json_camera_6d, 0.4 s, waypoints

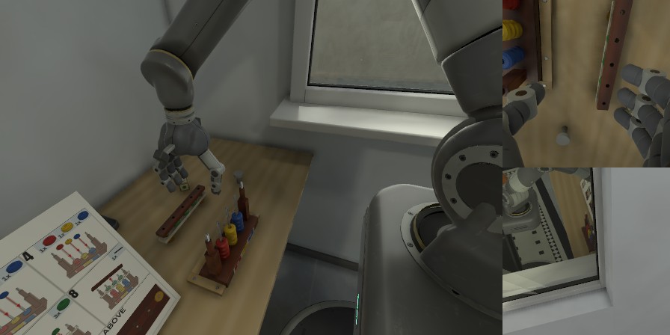R -150 37 585, 0 81 59, -95 -19 26, 88, tips 0 -63 177, 30 49 178, 0 49 178, -30 49 178. Base. Camera 511, -5 -81 -59
{"arm": {"position": [-0.150, 0.037, 0.585], "rotation": [-0.319, 0.562, -0.763, -0.948, -0.188, 0.259], "gripper": 0.088, "thumb": [0.000, -0.063, 0.177], "index": [0.030, 0.049, 0.178], "middle": [0.000, 0.049, 0.178], "ring": [-0.030, 0.049, 0.178]}, "base": [0.000, 0.000, 0.000]}

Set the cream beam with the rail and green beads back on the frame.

{"arm": {"position": [-0.154, 0.069, 0.618], "rotation": [-0.375, 0.561, -0.738, -0.927, -0.238, 0.290], "gripper": 0.060, "thumb": [0.000, -0.048, 0.177], "index": [0.030, 0.036, 0.178], "middle": [0.000, 0.036, 0.178], "ring": [-0.030, 0.037, 0.178]}, "base": [0.000, 0.000, 0.000]}
